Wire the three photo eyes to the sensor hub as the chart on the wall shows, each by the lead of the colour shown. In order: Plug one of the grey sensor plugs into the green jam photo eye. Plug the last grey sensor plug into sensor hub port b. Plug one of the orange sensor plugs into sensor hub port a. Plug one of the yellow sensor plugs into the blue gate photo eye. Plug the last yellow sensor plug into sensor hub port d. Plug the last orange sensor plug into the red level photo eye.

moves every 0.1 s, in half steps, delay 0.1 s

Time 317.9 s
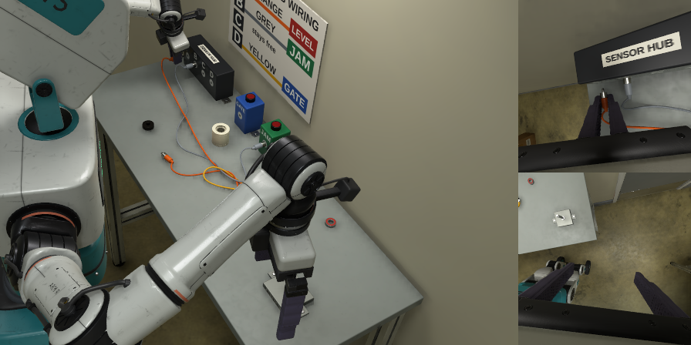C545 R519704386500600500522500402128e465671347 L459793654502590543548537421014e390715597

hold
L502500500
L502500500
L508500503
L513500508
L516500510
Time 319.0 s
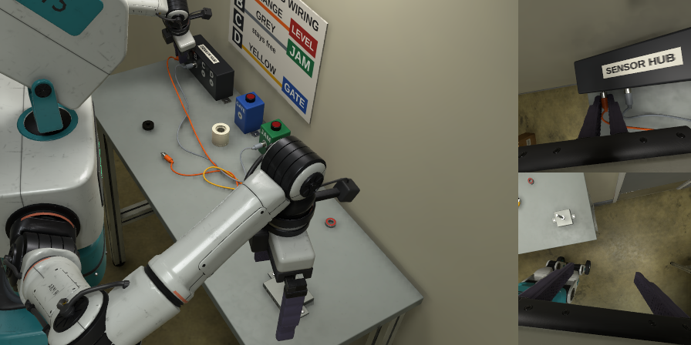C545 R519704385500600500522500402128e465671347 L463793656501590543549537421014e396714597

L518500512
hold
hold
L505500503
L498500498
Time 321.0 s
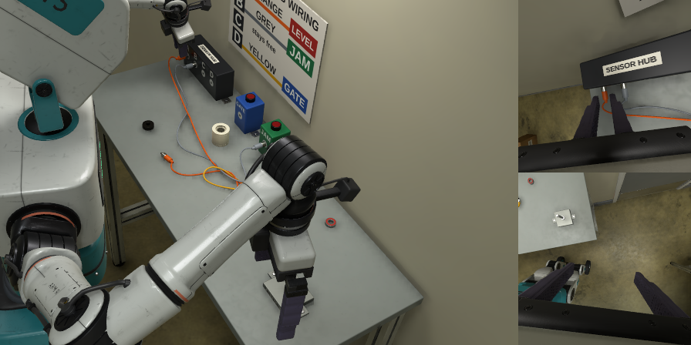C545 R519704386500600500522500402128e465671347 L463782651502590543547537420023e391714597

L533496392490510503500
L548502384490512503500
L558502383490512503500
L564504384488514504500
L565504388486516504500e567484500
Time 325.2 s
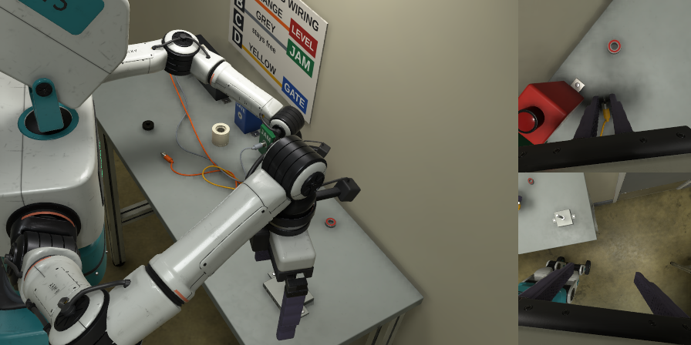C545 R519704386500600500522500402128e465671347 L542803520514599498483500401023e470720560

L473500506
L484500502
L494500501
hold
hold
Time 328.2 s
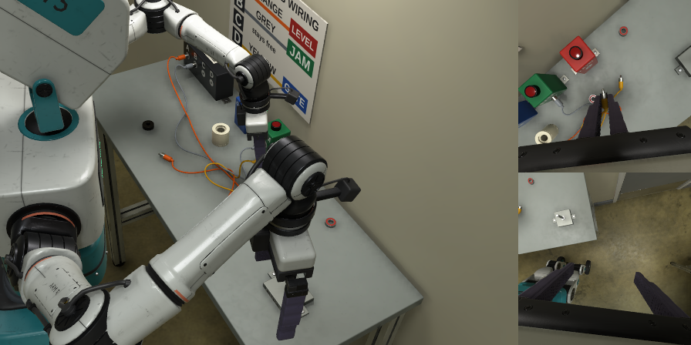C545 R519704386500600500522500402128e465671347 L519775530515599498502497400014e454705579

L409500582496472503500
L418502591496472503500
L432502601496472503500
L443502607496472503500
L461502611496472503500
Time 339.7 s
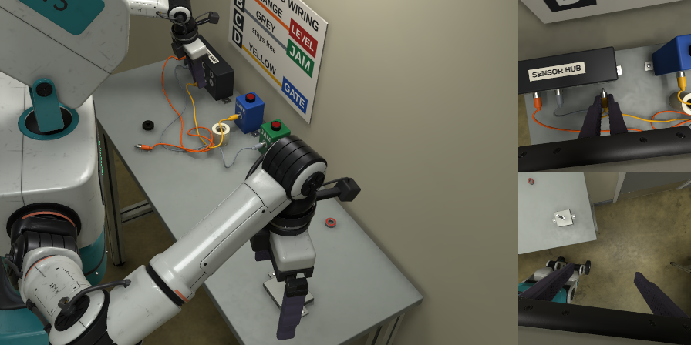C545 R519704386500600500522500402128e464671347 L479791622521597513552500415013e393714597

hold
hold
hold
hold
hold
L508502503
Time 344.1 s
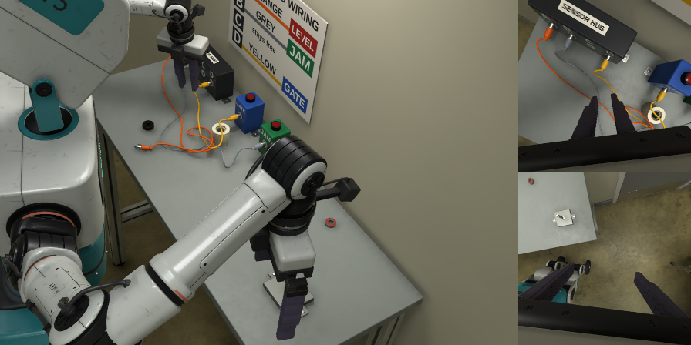C545 R519704386500600500522500402128e465671347 L471781606508599510595495469028e391714597

L469502454493436507500
L469500454495436507500
L467500454497436507500
L469500456497436508500
L469500456499436508500
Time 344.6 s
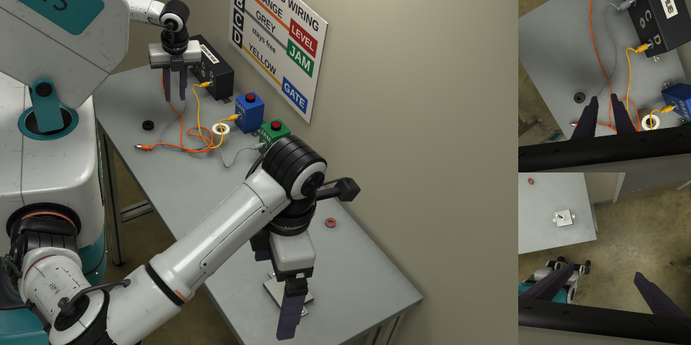C545 R519704386500600500522500402128e465671347 L462782592497600507595501530028e390714597

L469500456501438508500
L469500454503438508500
L469502452503436510500
L467504450505436509500
L467506450507436509500
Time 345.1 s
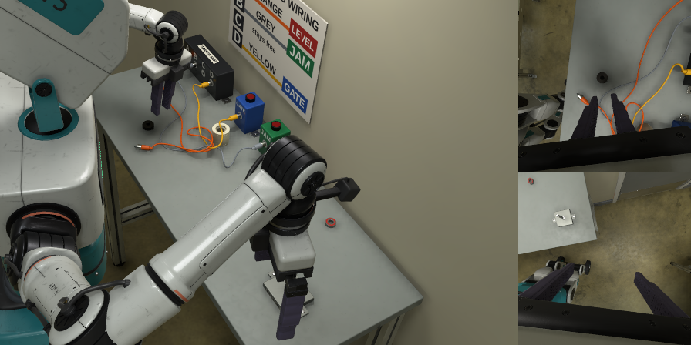C545 R519704386500600500522500402128e465671347 L454782580485599504560506580028e392714597

L466514446507438509500
L464526445510438511500
L469536456509448509500
L482544472507464505500
L490536487503480504500
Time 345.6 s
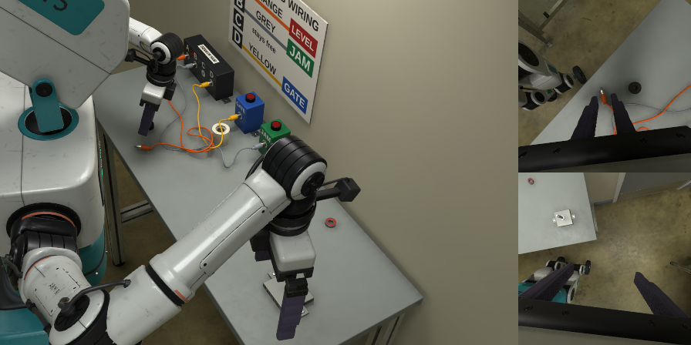C545 R519704386500600500522500402128e465671347 L445789566475597502510500599028e395714597

L497516496
hold
L500500500
hold
L500514500500498500500
L500540500
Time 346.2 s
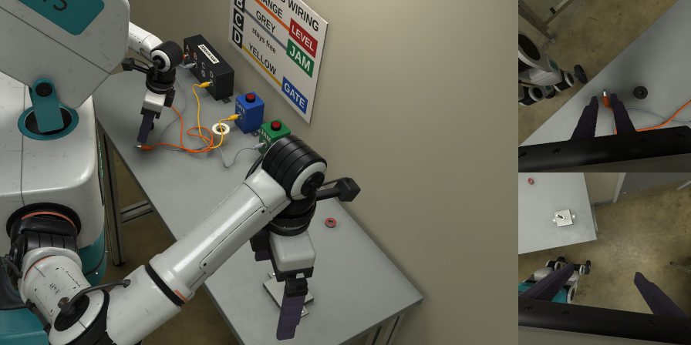C545 R519704386500600500522500402128e465671347 L445792565474597501505500600028e396715597

L500552502500498500500
L500546502500498498500
L500532500
hold
L500502500
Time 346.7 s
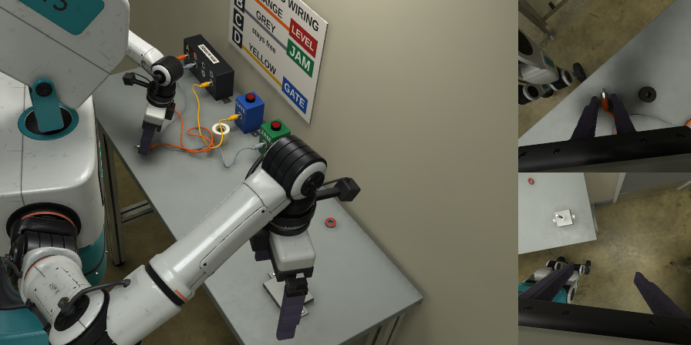C545 R519704386500600500522500402128e465671347 L444803565474597501503500600028e398716598

hold
hold
L500500500500500500472
hold
hold
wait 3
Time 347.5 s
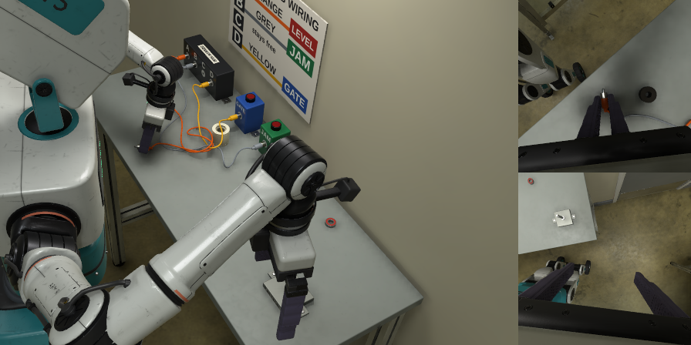C545 R519704386500600500522500402128e465671347 L444803565474597501503500600014e398716598

L500488500
L500468500
L500452500
L500448500
L500462500
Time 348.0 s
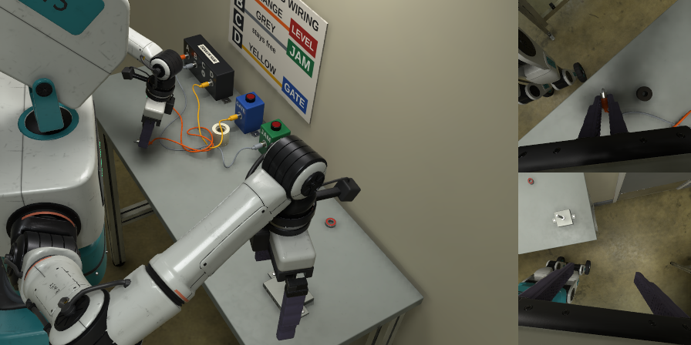C545 R519704386500600500522500402128e465671347 L444797565475597501503500600014e396715597

L500484500
hold
L500500500
hold
L504484497500508498500
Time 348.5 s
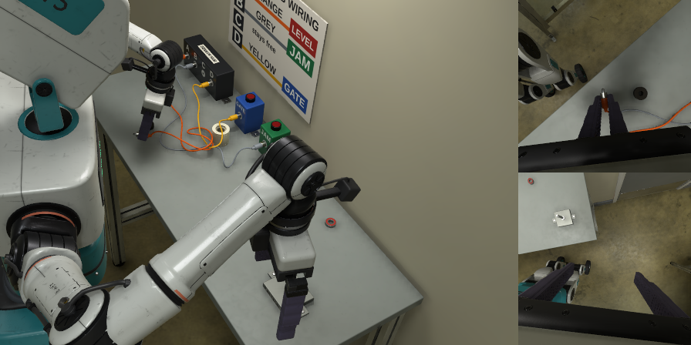C545 R519704386500600500522500402128e465671347 L444792565474597501503500600014e395715597

L509456495495520497500
L526440482493534495500
L547446465491546493500
L566460452491556493500
L577476446491562491500e591492497
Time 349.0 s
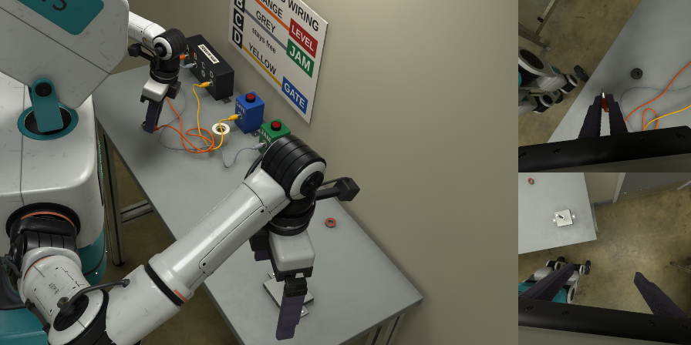C545 R519704386500600500522500402128e465671347 L452780560480598502533504594014e400714598

Re500498500 L577490444492564489500e588490491
L575498447492564489500e579492487
L573500449495566491500
L571500449495566491500
L569502450497566490500
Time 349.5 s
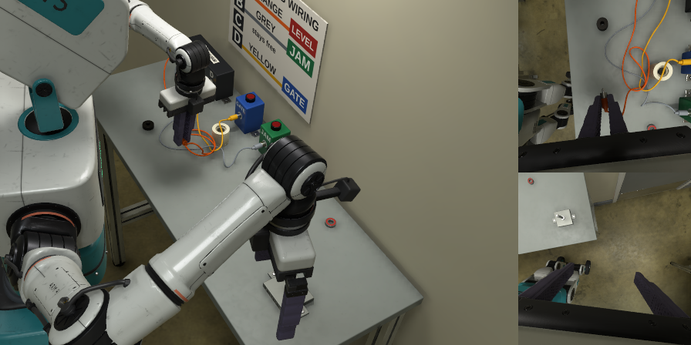C545 R519704386500600500522500402128e464671347 L474778545491599506583504556014e425712595

L570500452499566490500
L572500455501566492500
L573500459503566492500
L577500463503566492500e554490466
L580498466505566493500e550492467
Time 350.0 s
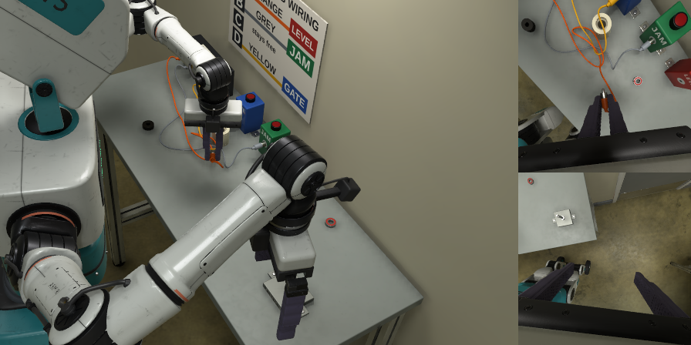C545 R519704386500600500522500402128e464671347 L494778533502600509600498495014e444712587

L585498476507566493500e545494465
L593500485509566493500e542498466
L599502498509566493500e538502466
L602508507511564492500e532500469
L595524513511558494500
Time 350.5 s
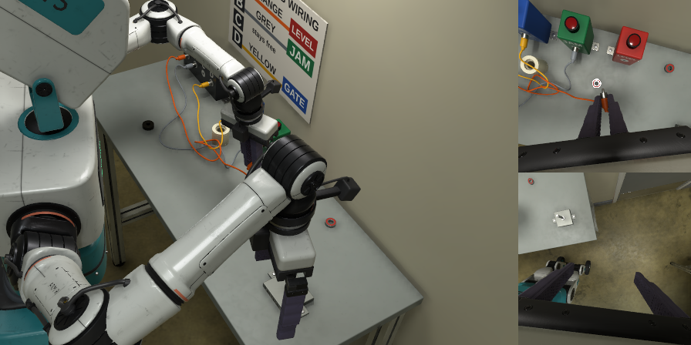C545 R519704386500600500522500402128e464671347 L519778529514598511577496437014e457711577

L577546513511550494500
L552560509509536495500
L525560504
L508544503502504498500
L500522502
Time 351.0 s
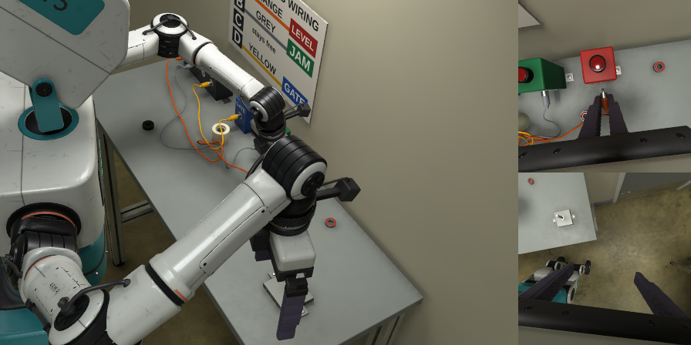C545 R519704386500600500522500402128e464671347 L535791531520597513553500415014e463716570

hold
hold
hold
hold
L507500503
L513500508
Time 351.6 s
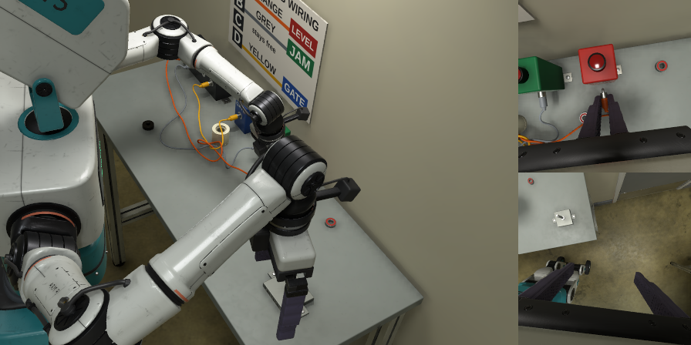C545 R519704386500600500522500402128e464671347 L535793532521597513552500415014e463717570

L513500508
L513500508
L515500508
L518500510
L520500511
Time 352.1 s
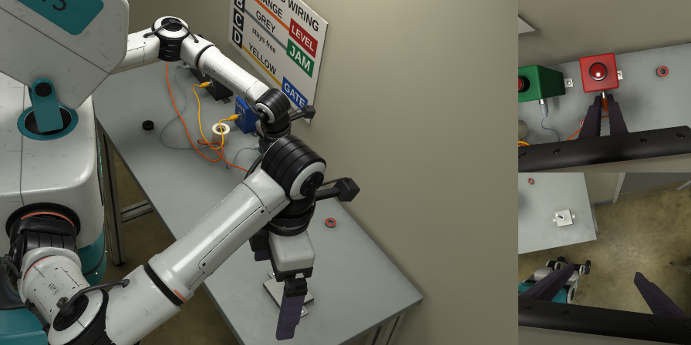C545 R519704386500600500522500402128e464671347 L538793534520597513552500415014e464717569

L522500513
L518500512
hold
hold
L505500503
L496500499
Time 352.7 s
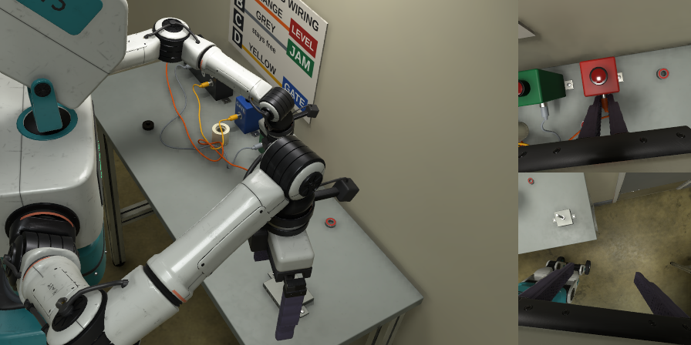C545 R519704385500600500522500402128e464671347 L539793534519597512552501415014e465718568

L495500497
hold
hold
L496500499498500502540
L496500499498500502540
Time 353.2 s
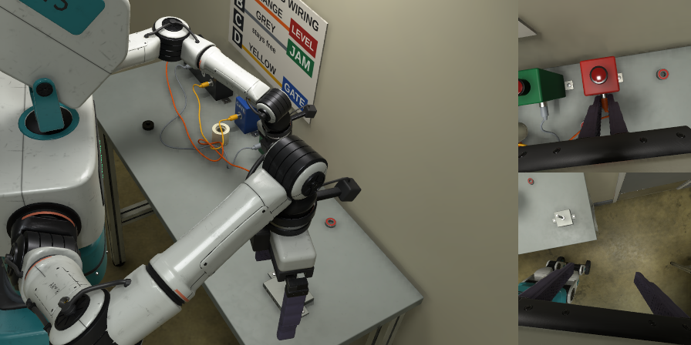C545 R520704386500600500522500402128e464671347 L539793534521597513552500415014e464718569

L495500497500500500540
L495500497500500500540
L495500497500500502540
L498500500500500500528
hold
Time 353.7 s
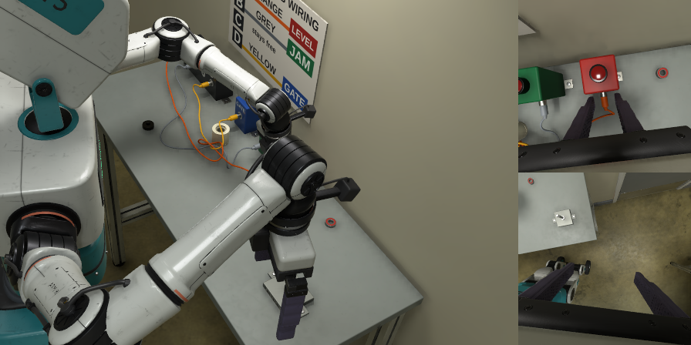C545 R519704386500600500522500402128e464671347 L538793534521597513552500415053e464718569

hold
hold
hold
hold
hold
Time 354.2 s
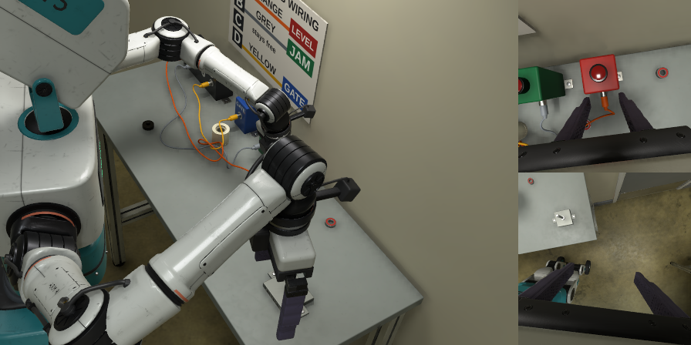C545 R519704386500600500522500402128e464671347 L538793534521597513552500415060e464718569

L498486500
L496462499
L484440490
L469424480
L456420472
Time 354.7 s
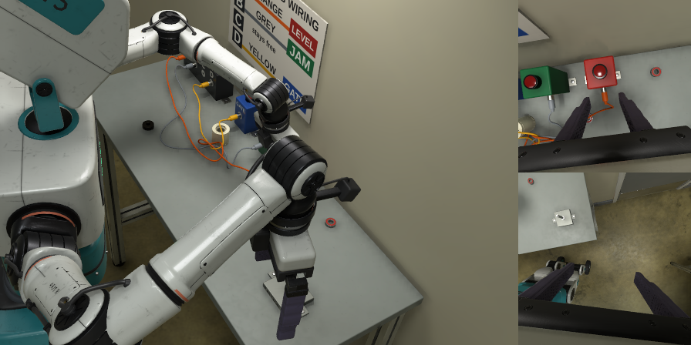C545 R519704386500600500522500402128e464671347 L536783532521597512552500415060e463714570

L443426468
L443438468
L451454471
L467472481
L485488492
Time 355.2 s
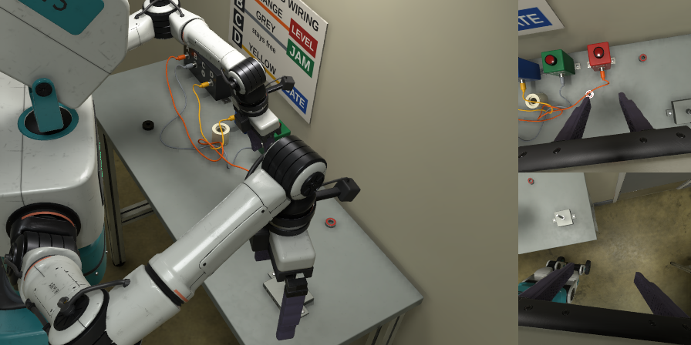C545 R519704386500600500522500402128e464671347 L522766524522597513552499415060e460705573

L498498498
hold
hold
hold
hold
